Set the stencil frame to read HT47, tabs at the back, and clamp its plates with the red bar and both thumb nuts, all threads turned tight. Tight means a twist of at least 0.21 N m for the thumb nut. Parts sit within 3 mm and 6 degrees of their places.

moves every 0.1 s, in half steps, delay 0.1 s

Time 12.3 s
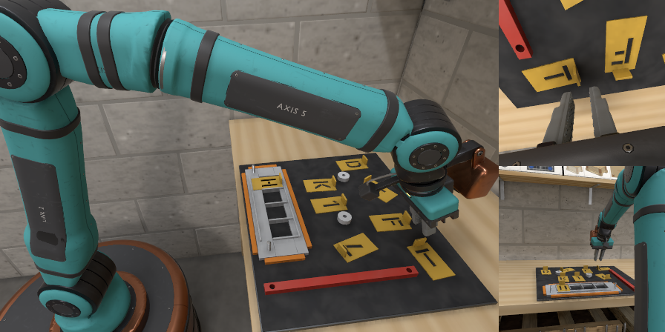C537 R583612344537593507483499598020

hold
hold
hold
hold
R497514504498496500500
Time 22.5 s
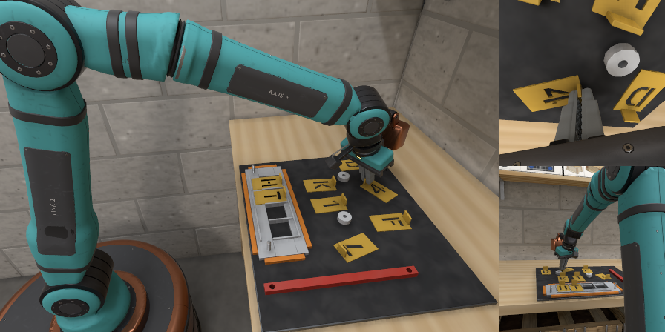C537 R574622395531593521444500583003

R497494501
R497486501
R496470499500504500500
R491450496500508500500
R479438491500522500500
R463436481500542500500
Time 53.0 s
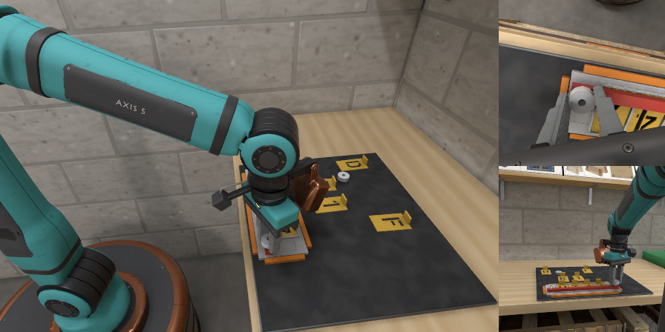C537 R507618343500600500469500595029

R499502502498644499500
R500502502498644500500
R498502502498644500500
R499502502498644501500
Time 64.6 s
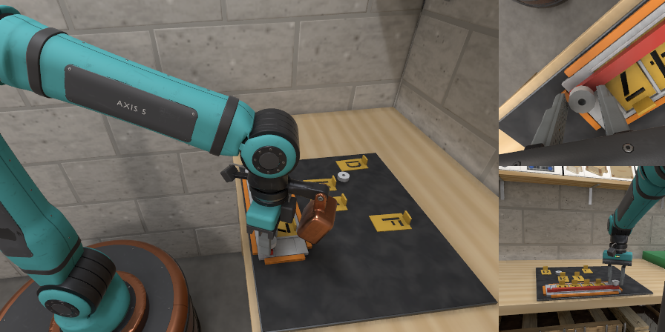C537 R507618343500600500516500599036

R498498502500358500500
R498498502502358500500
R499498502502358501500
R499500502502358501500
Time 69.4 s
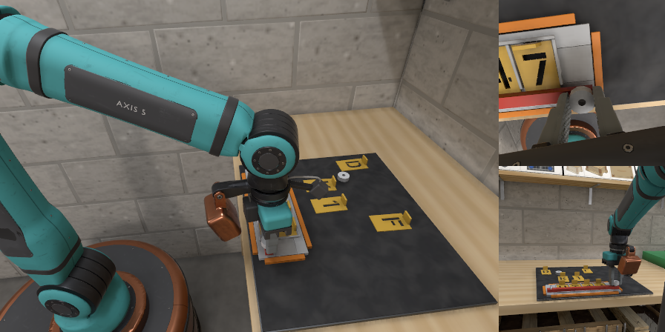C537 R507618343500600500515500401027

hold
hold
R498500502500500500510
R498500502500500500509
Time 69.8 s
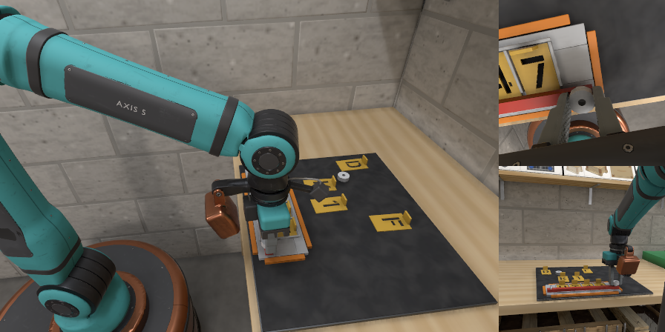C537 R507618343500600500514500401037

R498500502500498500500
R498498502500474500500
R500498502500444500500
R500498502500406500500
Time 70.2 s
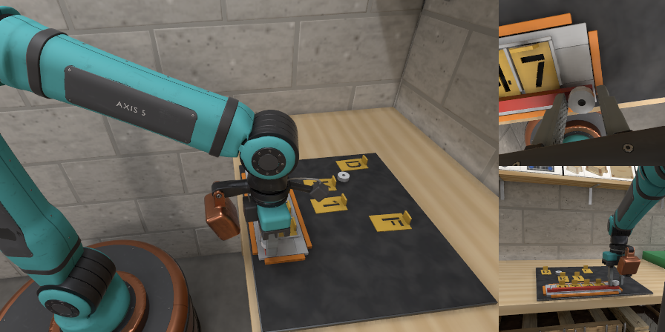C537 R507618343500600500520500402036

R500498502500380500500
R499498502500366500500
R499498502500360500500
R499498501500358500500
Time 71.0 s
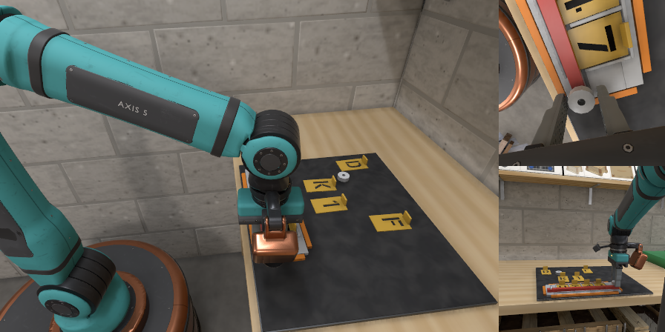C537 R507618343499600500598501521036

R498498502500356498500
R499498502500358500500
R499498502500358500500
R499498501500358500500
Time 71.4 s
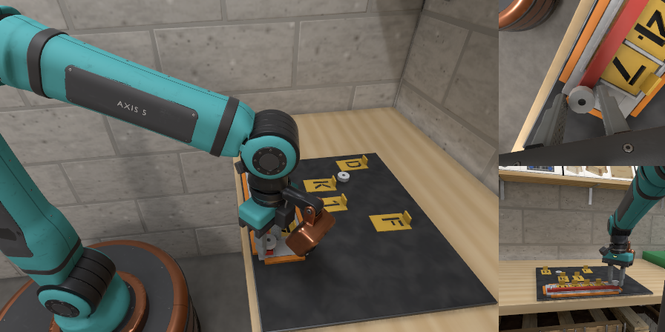C537 R507618343499600500552500585036

R498498501500356500500
R499498503500356500500
R498498502502358500500
R498498502502358500500
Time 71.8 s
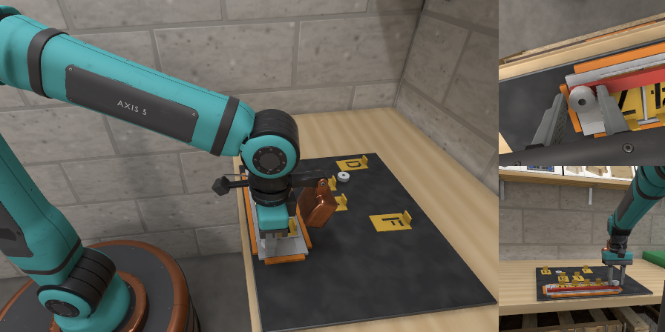C537 R507618343500600500473500596036

R498498501502358501500
R499500502500358500500
R500500503500358500500
R500498503500358500500
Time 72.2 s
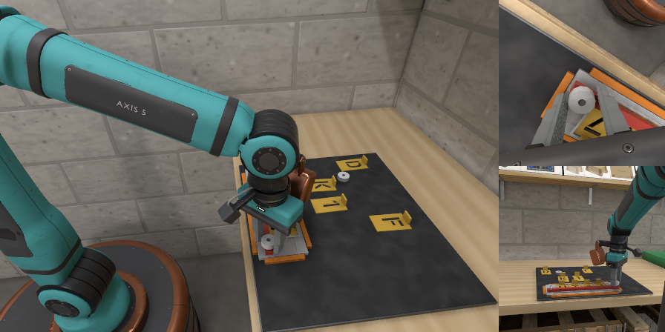C537 R507618343500600500412500547036

R499498503500358500500
R499498502500356500500
R498498502500358500500
R498498502500366502500
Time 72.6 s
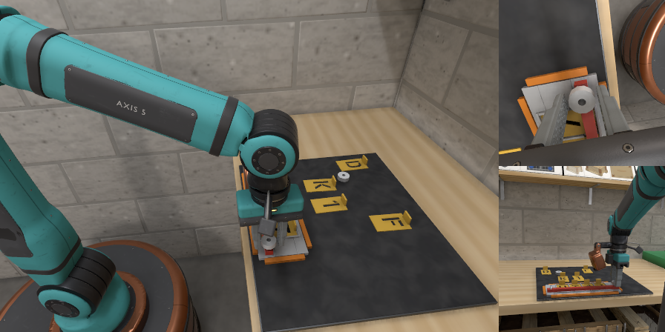C537 R507618343500600500405500468036

R499498502499380502500
R499498502500412500500
R499500502500448500464
hold
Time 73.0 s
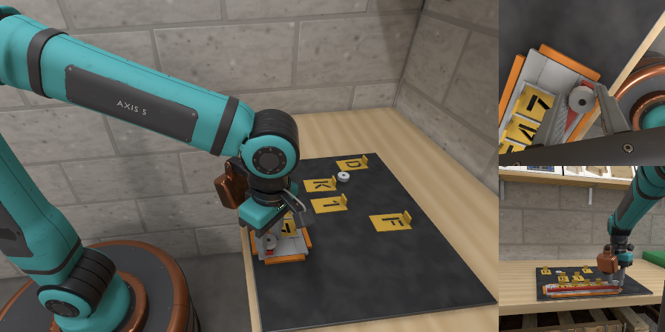C537 R507618343500600500438500422028

hold
hold
hold
R498500501500520500500
R498500501500550500500
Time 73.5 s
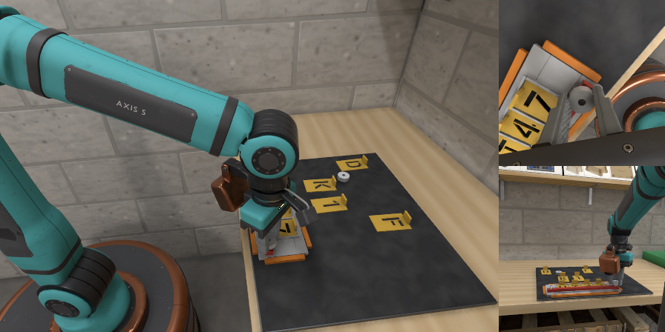C537 R507618343500600500438500421027

R498500501500588500500
R499500501500616500500
R499500502500634500500
R499500502500640500500
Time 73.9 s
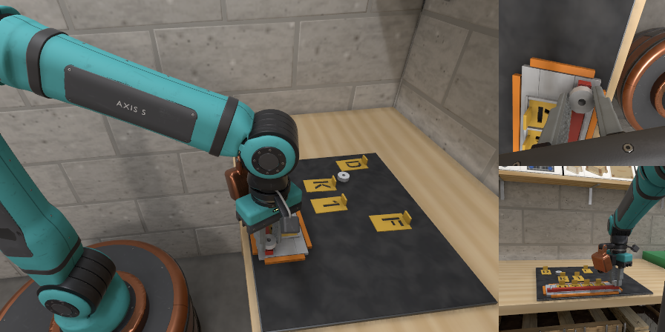C537 R507618343500600500405500467027

R499500502500642500500
R500500502500642500500
R498500502500642500500
R499500502500642500500
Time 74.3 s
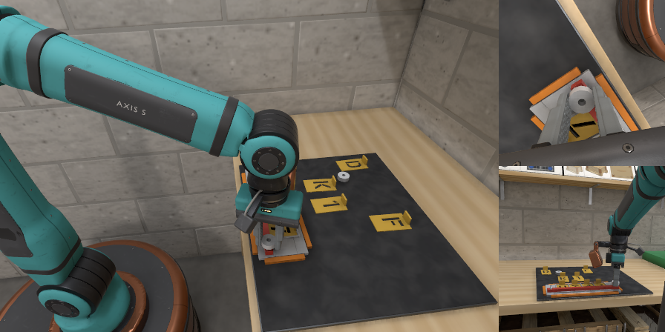C537 R507618343500600500411500546027

R499500503500642500500
R498500501500644500500
R499500502500644500500
R499500502500644500500
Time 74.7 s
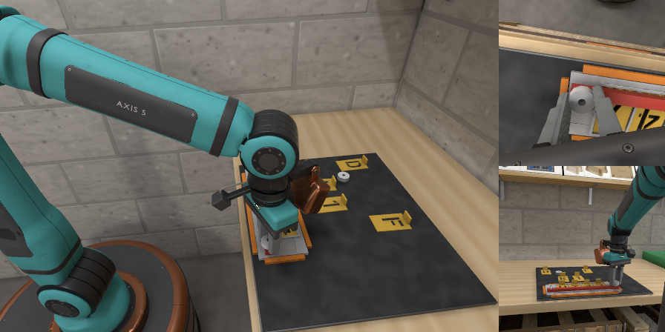C537 R507618343500600500473500596027

R499500502500642500500
R498500502500642500500
R498500502500642500500
R499500503498642501500
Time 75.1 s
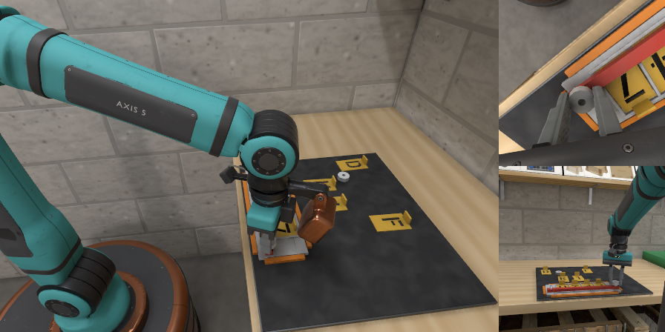C537 R507618343500600500551500586027

R498500501498642501500
R499500501499642501500
R499500502499644502500
R499500502499644502500
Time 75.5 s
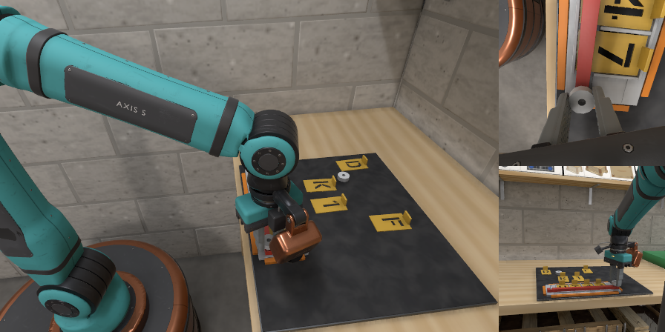C537 R507618343500600500598500522027

R500500502500644502500
R498500502500642500500
R498500502500642500500
R499500503500642500500
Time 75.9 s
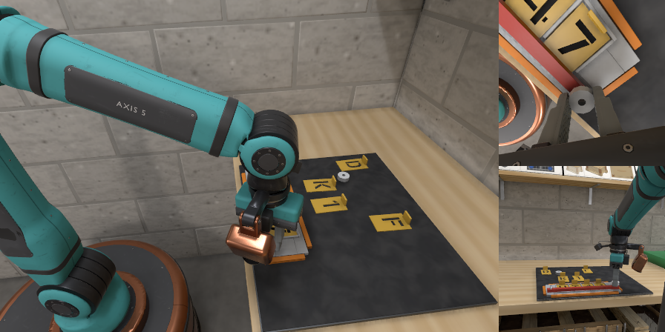C537 R507618343500600500583500444027

R498500501500636500500
R499500501500624500500
R499500502499596502500
R499500502499558502500
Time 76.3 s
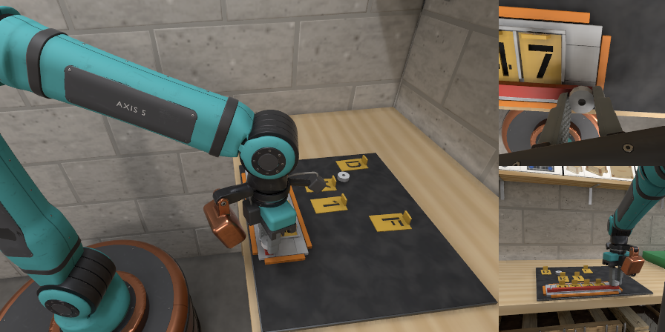C537 R507618343500600500525500403027

R500500502500526500500
hold
hold
hold
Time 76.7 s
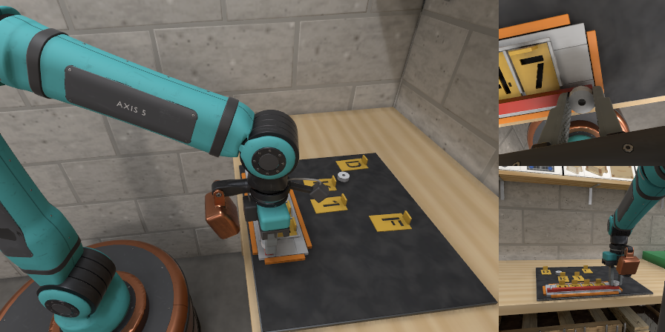C537 R507618343500600500513500401027

R498500502500500500513
hold
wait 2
R500496502
R500488502
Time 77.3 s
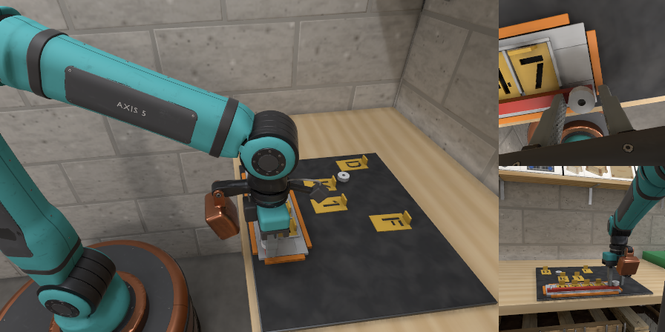C537 R507619343500600500513500401040

R501476504500496500500
R505462509500486500500
R516456518500468500500
R528460531500442500500
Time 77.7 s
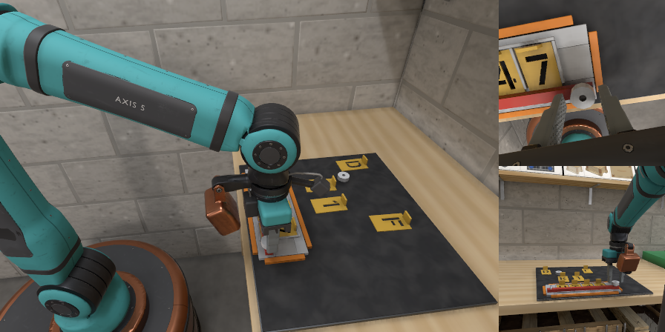C537 R507615344500600500517500401040

R540472545500416500500
R550486556500394500500
R556494563500380500500
R560498566500374500500
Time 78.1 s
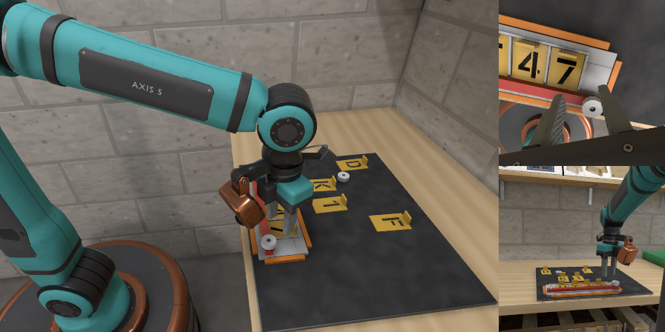C537 R515611352499600500567500426040

R560498568500370500503
R561500567500370500500
R560500566502370499500
R560500566502370499500
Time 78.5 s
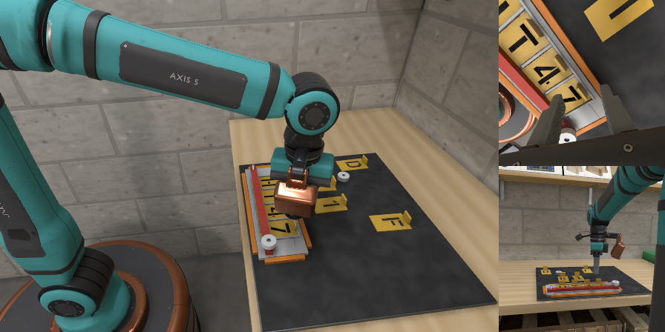C537 R525611363499600499600501491043

R560498565502370500500
R560498568502370500500
R560498567502370499500
R560500567501370498500
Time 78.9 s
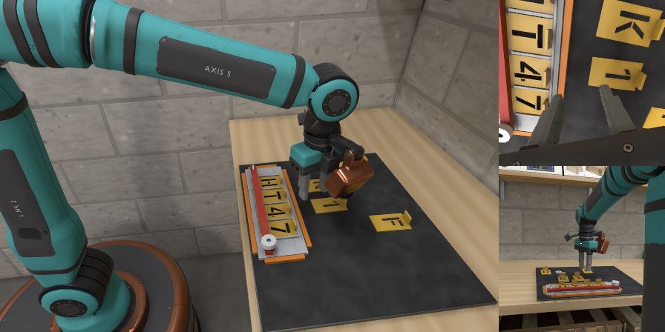C537 R536611374499600500579501561043

R560500566501370498500
R561498566501370499500
R561498566502370499500
R560498565502370499500
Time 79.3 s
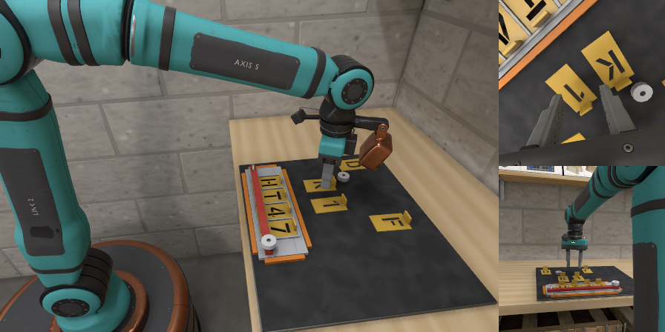C537 R545611383499600499526501597043

R559500563502374500500
R557502561502378500500
R550510555502392500500
R540522546502412501500
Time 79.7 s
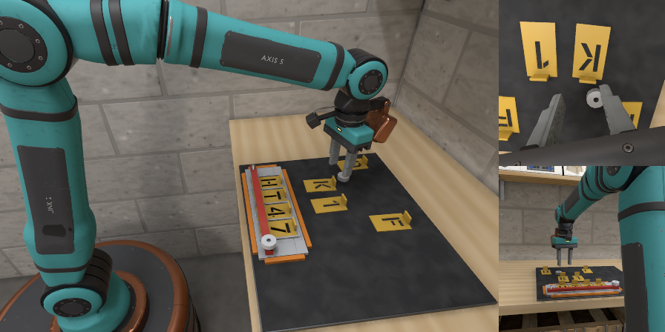C537 R555611393499600500456500590043

R527532532500438500500
R515532517501464498500
R504524507501482499500
hold
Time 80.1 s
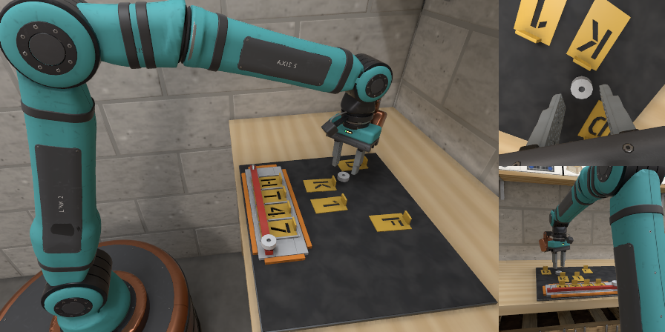C537 R560616399500600500427500568043

hold
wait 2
R500510500
R500522500
R499534499
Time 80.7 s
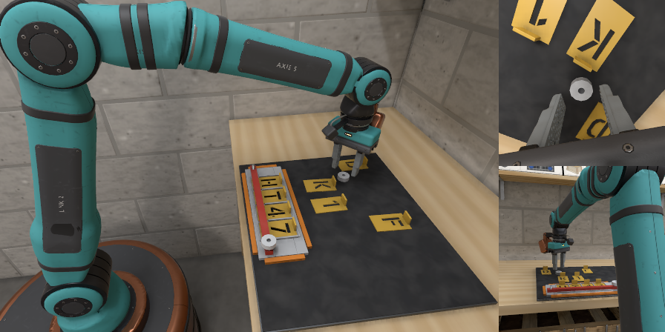C537 R559618399500600500426500567043

R499534499
R497526500
R497516500
R499508501
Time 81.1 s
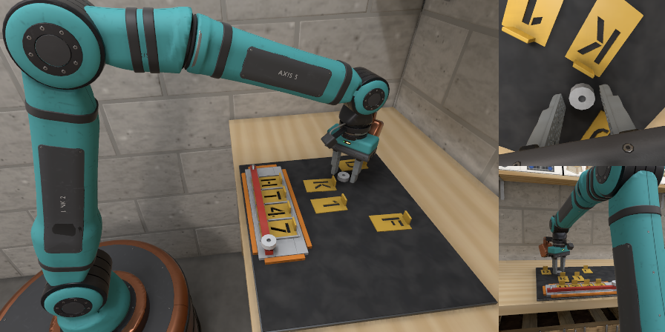C537 R559623398500600500426500568043

hold
hold
hold
hold
R499498499499500499460
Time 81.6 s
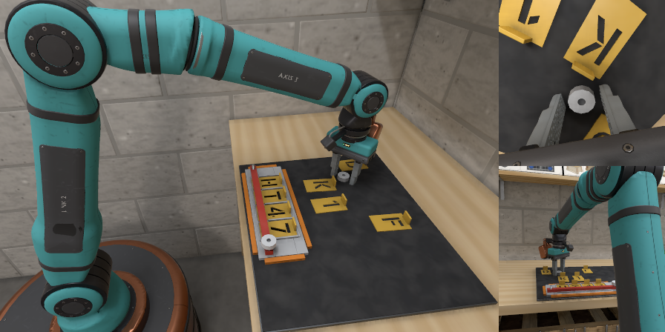C537 R560624399500600500426500568043

R499498499499500499460
R497498500500500500467
hold
R497494500
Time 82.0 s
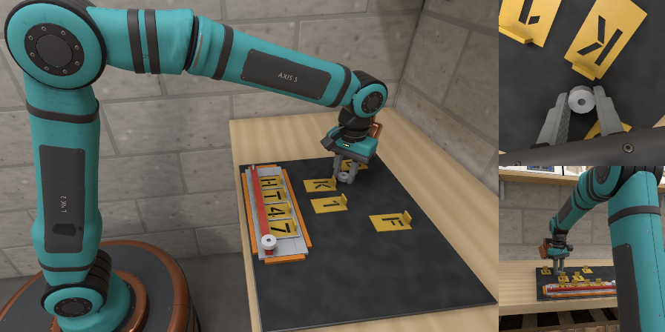C537 R560624399500600500426500568029

R497486500
R497472500500496500500
R493456501500492500500
R480444502500480500500
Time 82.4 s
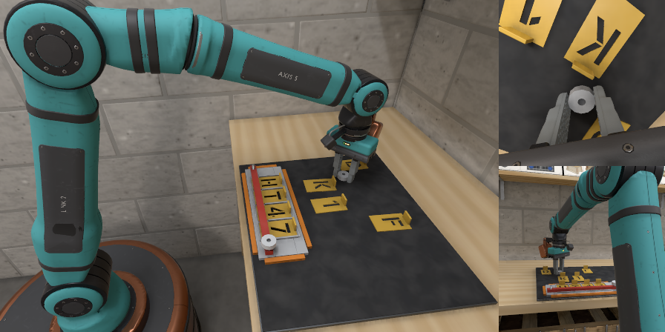C537 R559622399500600500426500567029

R463436503500462500500
R443440507500438497500
R424454509500416500500
R411470513500400500500
